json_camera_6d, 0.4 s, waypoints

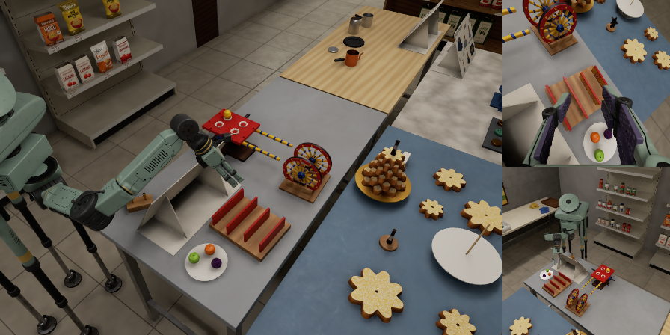R -62 26 1206, 55 59 59, 33 50 -80, 51. Base. Camera 1140, 0 -71 -70
{"arm": {"position": [-0.062, 0.026, 1.206], "rotation": [0.768, -0.636, -0.073, 0.335, 0.497, -0.801], "gripper": 0.051}, "base": [0.000, 0.000, 0.000]}

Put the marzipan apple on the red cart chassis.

{"arm": {"position": [-0.143, 0.138, 1.149], "rotation": [0.804, -0.580, -0.134, 0.284, 0.571, -0.770], "gripper": 0.051}, "base": [0.000, 0.000, 0.000]}
